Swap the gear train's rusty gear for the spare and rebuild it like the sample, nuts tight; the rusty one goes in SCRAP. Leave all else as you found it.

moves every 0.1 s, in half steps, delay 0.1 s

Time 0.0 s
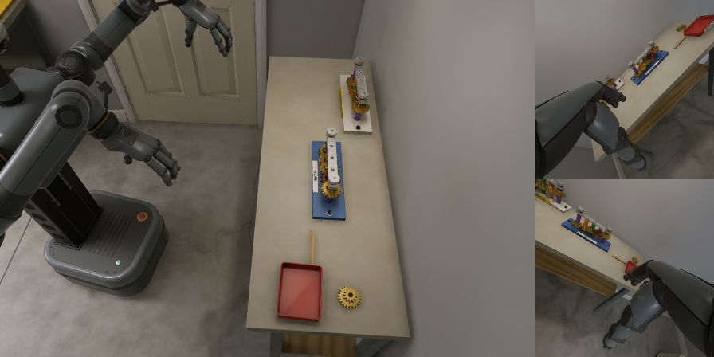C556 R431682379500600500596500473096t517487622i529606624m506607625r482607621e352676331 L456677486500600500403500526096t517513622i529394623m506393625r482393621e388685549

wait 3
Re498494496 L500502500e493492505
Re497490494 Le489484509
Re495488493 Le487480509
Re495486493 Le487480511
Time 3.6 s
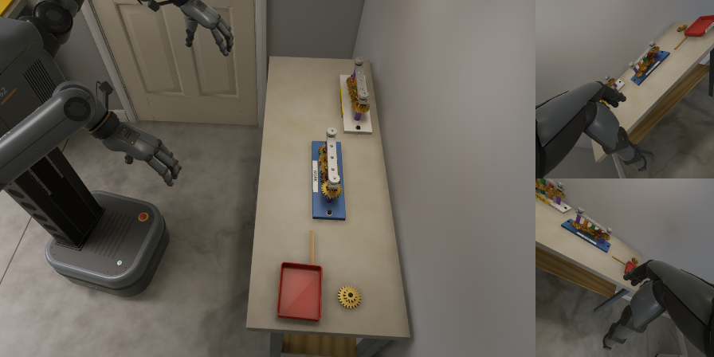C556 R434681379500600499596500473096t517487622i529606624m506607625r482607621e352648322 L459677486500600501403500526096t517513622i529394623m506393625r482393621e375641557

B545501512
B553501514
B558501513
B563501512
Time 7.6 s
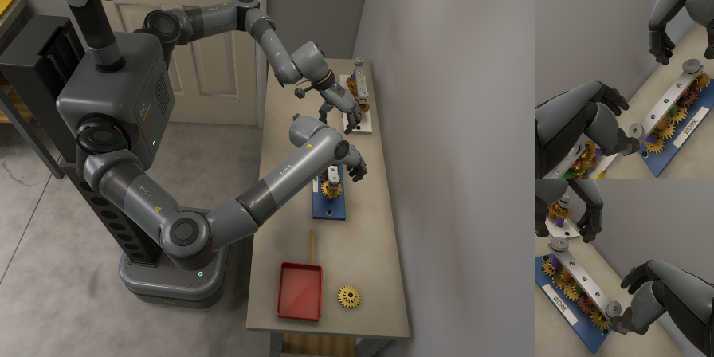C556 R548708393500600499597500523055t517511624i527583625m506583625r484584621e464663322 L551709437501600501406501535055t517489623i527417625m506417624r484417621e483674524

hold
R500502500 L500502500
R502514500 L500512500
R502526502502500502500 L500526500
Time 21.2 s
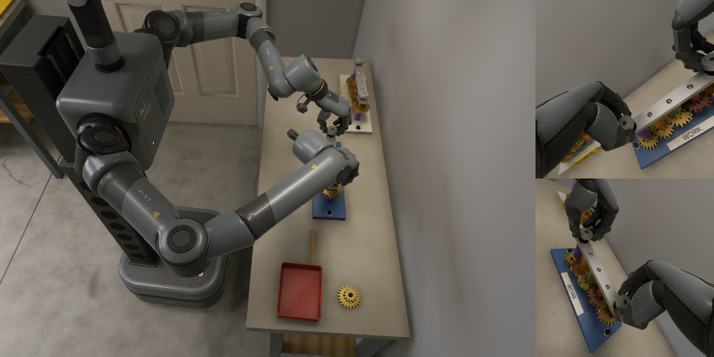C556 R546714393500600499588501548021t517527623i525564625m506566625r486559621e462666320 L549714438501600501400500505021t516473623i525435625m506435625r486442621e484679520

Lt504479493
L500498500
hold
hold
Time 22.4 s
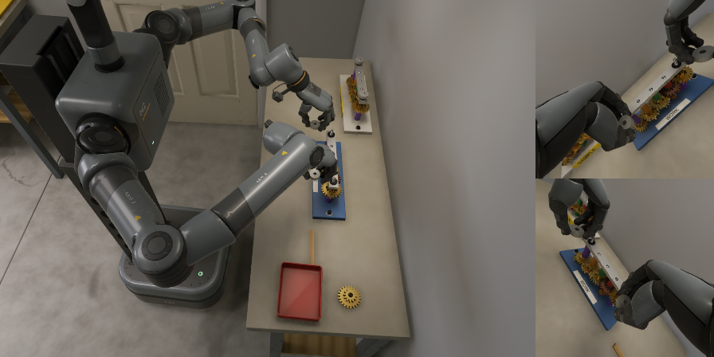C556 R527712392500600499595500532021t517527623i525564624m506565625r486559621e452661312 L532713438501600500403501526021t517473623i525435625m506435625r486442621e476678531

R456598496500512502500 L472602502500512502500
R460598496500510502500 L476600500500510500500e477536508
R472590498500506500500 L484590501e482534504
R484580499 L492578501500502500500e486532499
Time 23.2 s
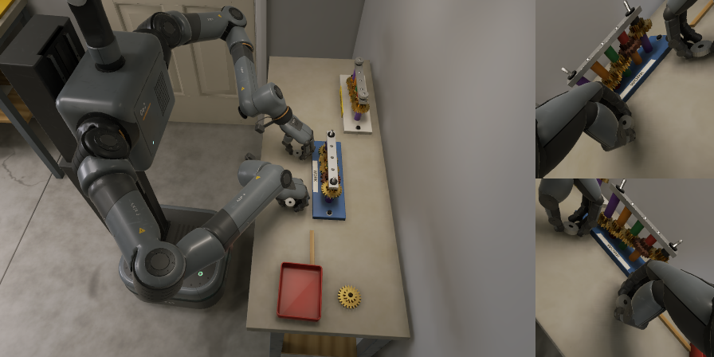C556 R517744391499600499597501524021t517527623i525564625m506566625r486559621e450673311 L525745439501600501406501534021t517473623i525436625m506436624r486442621e469690532

hold
hold
R502498500500502500500t502516496i499490497m500493498 Lt503484496i499511497m500506498
Rt501505499i500497499m500498499 L500502500t501494499i500504499m500502499
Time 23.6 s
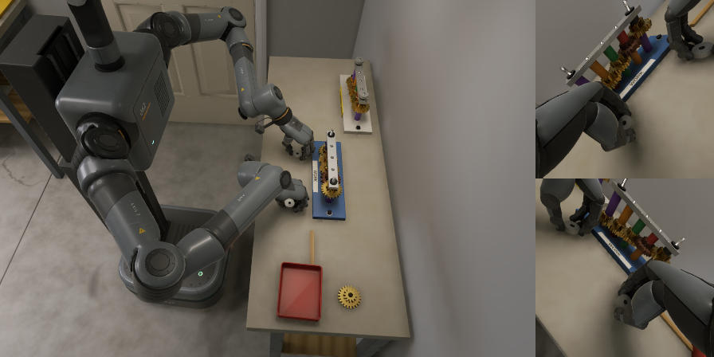C556 R517744391499600499597501523021t517527623i525564625m506566625r486559621e450673311 L525745439501600500406501534021t517473623i525435625m506435624r486442621e469690532

R500496500t500499500i500501500m500501500r500501500 L500500500t500501500i500499500m500499500r500499500
R500496500t500499500r500502500 Lt500501500i500499500m500498500r500498500
Rt500499500i500502500m500502500r500503500 L500498502t500501500i500498500m500498500r500497500
R500494500t500498500i500502500m500502500r500503500 L500494502t500502500i500498500m500498500r500497500
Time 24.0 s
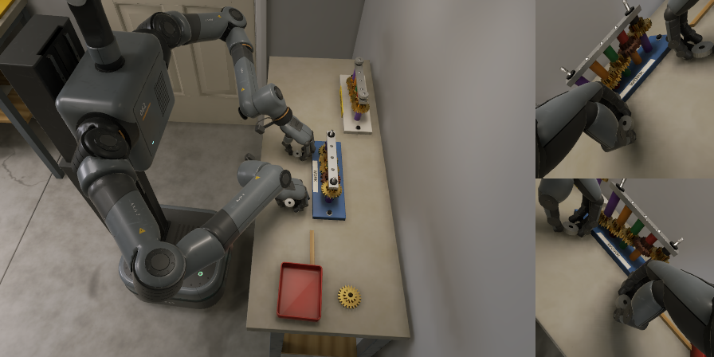C556 R517744391500600499597501523025t516525623i525566625m506568625r486560621e450672311 L525745439501600501406500534025t517475623i525433625m506433625r486440621e469690532

R500474500t500495500i501507500m500506500r499507500 L500472500t500505500i501493500m500494500r499493500
R502450498t500489500i501511500m500510500r499515500 L500446498t500511500i501489500m500489500r499485500
R507428491t500485500i501515500m500514500r498520500 L502422496t500512500i501487500m500486500r498480500
R512414483500502500500t500483500i502517500m500517500r498517500 L503406494500498500500m500490500
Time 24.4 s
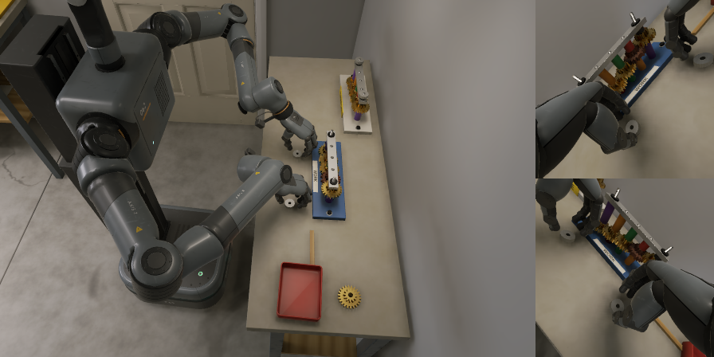C556 R518734390500600499597500523045t516515624i526577625m506577625r485574622e449668310 L525734439501600500406501534045t517484623i526423625m506423625r485426621e471686533

R516410477500504500500t500482500i502518500m500518500r498521499 L505400492e522454496
R518412474500504500500t500486500i501515500m500514500r498517500 L509402489500496502500e527454490
R521412470500504500500 L526414474500490502500
R525420464500506502500m500504499 L542430458500484500500
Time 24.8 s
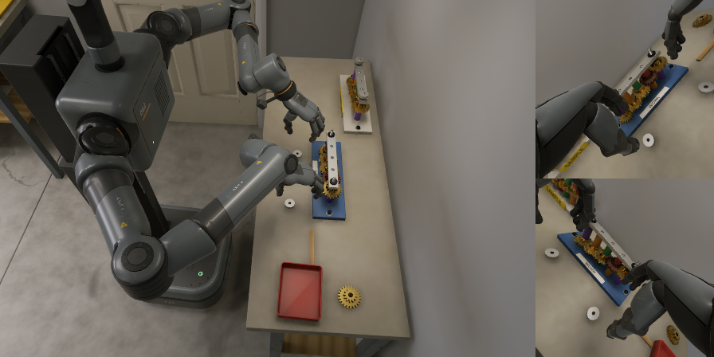C556 R521714385500600499598500520082t516497624i528596625m506596625r483596621e445659308 L528714436500600500405500530054t517489623i527419625m506418625r484418621e477677529

R537450447500508502500 L557458443500480500500
R546478432500510500500 L568484434500476500500
R551496424500510500500 L572504430500474500500
R549500428500510500500 L566516436500476498500
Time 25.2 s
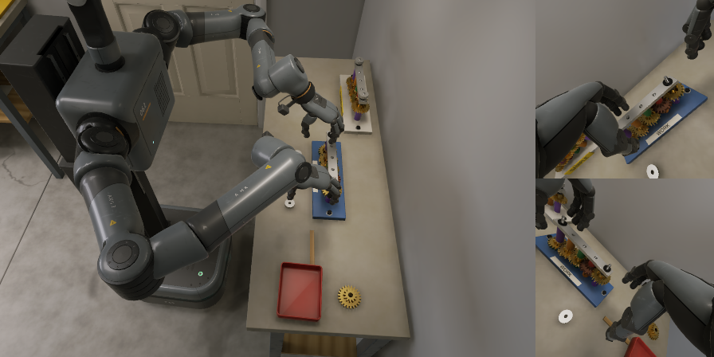C556 R530707371499600499599501513084t516496624i528597625m506597624r483597621e443657307 L542708422500600500401500513054t517489623i527419625m506418625r484418621e490678511

R539502441500508498500 L542532458500484498500
R528500458500506498500 L520540482500492498500e506510476
R514500479 L506528499
L500510502
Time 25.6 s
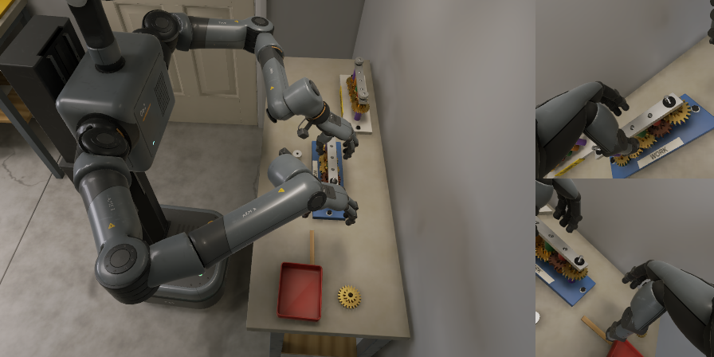C556 R537707361499600500600501509084t516496624i528597625m506597624r483597621e442657306 L548715416500600501400500505054t517489623i527419625m506418625r484418621e493679502

hold
R498500500 L500500500
L500502500t500496501i500503500m500503500r500503500
L500512500t500490501i499508500m500509500r501508500
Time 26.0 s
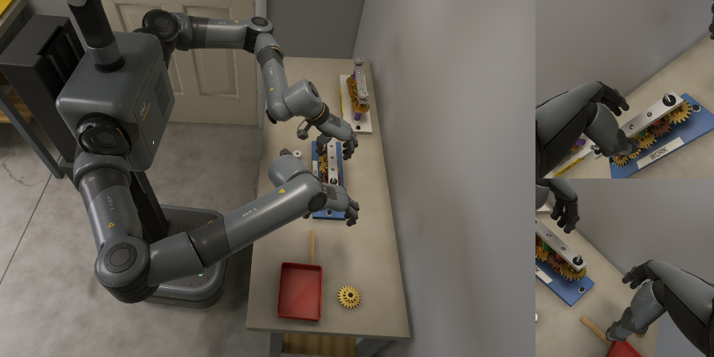C556 R537707361499600500600501509084t516496624i528597625m506597624r483597621e442657306 L548715416500600501400500505053t517488623i527419625m506418625r484418621e493679503

L500522500t500487500i499512500m500512500r501512500
L500526500t500489500i499512500m500512500r501512500
L500526500t500489500i499513500m500512500r501513500
L500516500t500491500i499506500m500505500r501506500
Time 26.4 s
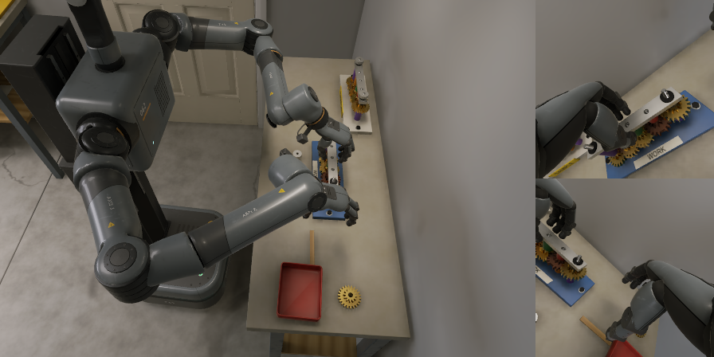C556 R537707361500600499600501509084t516496624i528597625m506597624r483597621e442657306 L548721416500600501400500505026t517475624i525433625m506433625r486432621e492682503

Lt500501500i499505500m500506500r501506500
Lt501495498i500504499m500501499r500502499
Lt502484495i499510497m500504498r500503499
Lt503472491i499514495m500506497r500504499
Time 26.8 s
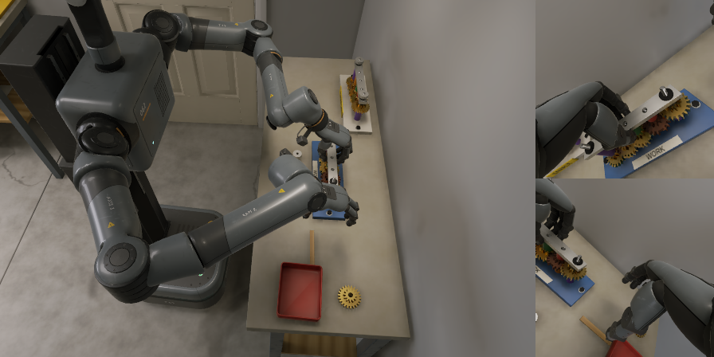C556 R537707361500600499600501509084t516496624i528597625m506597624r483597621e442657306 L548721416500600501400500505022t517474624i525436625m506435625r486436621e492682503

Lt503471490i499515494m500507497
Lt503471490i499516494m500508497r500504499
Lr500505498
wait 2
L498484500
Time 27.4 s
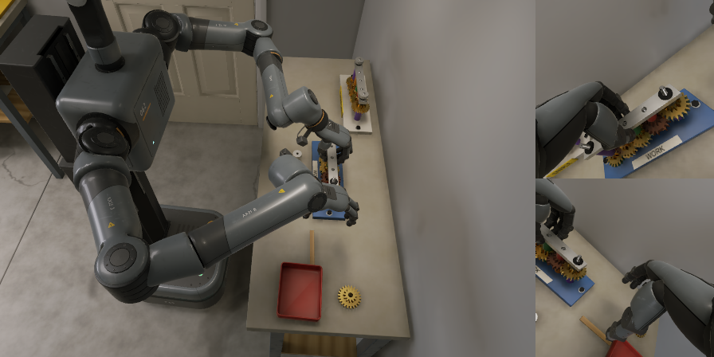C556 R537707361500600499600501509084t516496624i528597625m506597624r483597621e442657306 L548721416500600501400500505020t516473623i525437625m506436624r486436621e492682503

L498466500
L500458500
L498456500
L496450504r500504499
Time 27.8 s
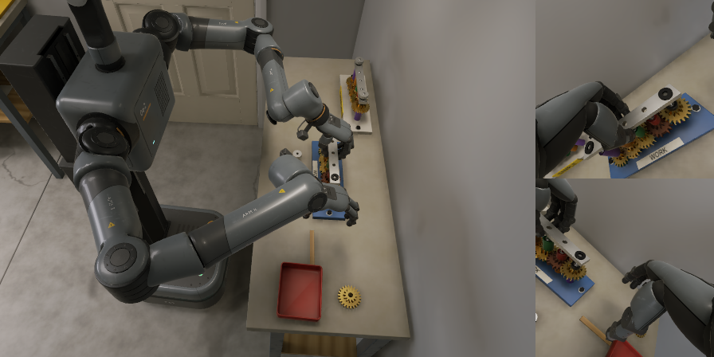C556 R537707361499600499600501509084t516496624i528597625m506597624r483597621e442657306 L548713416500600500400500505020t516473623i525437625m506436624r486436621e493679502

L491448513e501474514
L472466542
L451490572
L442504587
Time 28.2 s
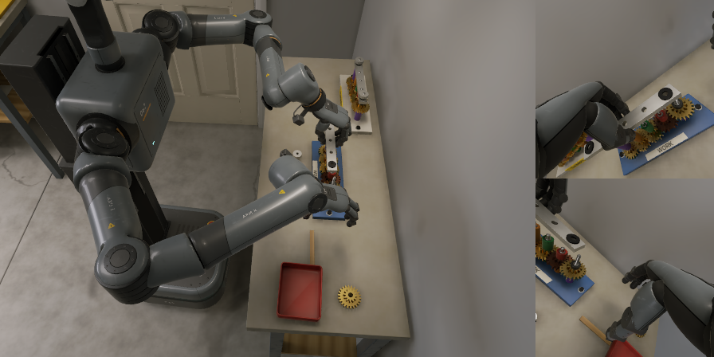C556 R537708361499600500600501509084t516496624i528597625m506597624r483597621e442657306 L542706424501600500400501505020t516473623i525436625m506436624r486436621e490677511

L442508591
L444514591e438490589
R502500502500502500500 L448520590e428482590
R506498525500504500500 L458532591
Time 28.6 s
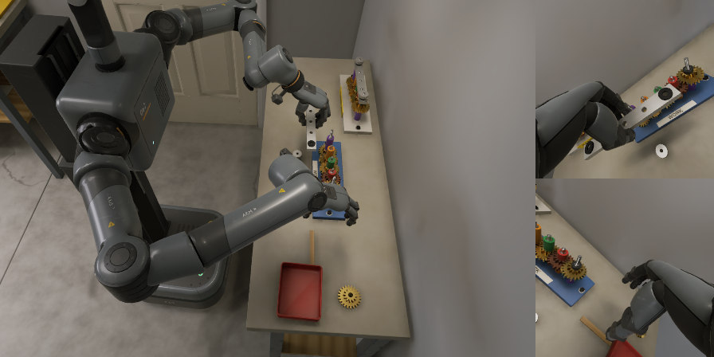C556 R537708362499600500600501508084t516496624i528597625m506597624r483597621e442657306 L530709444501600500400501505020t516473623i525436625m506436624r486436621e476675531

R514498551498506500500 L470542592
R521498576498510500500 L482552591
R526498591498514500500 L488560587500500502500
R528500597498514498500 L492564586
